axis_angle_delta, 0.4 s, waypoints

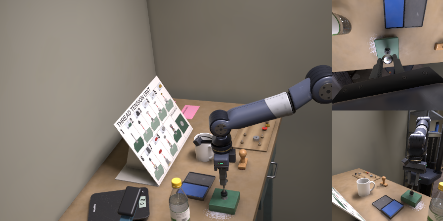R 539 255 121, -1 0 -100, 34 -94 0, 30. Camera 19 1376 1103, 47 -73 -49, -87 -49 -10

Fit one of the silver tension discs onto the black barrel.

position: 0.0 -0.1 -0.5; gripper: 2.0
